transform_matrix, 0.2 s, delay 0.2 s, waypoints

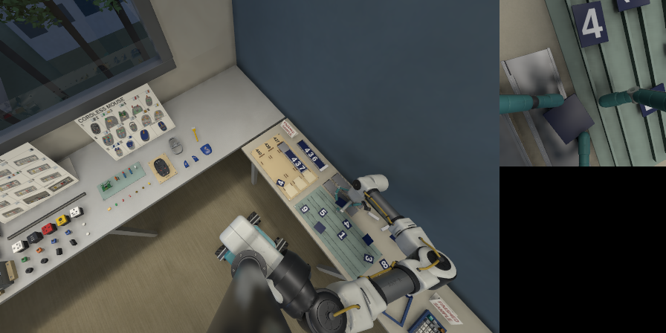R 515 -189 -2, -26 3 -97, -52 84 16, 52, tips 0 -33 181, 26 15 181, -28 18 181. Base. Camera 20 31 1143, 26 25 -93, 69 -72 0
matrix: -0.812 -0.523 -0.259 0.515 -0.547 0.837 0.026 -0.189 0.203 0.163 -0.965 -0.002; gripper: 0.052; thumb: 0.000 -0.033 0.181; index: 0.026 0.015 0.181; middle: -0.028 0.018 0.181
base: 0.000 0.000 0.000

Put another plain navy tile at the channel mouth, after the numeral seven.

matrix: -0.811 -0.523 -0.262 0.515 -0.548 0.836 0.026 -0.189 0.205 0.164 -0.965 0.002; gripper: 0.037; thumb: 0.000 -0.030 0.180; index: 0.025 0.014 0.180; middle: -0.025 0.014 0.179
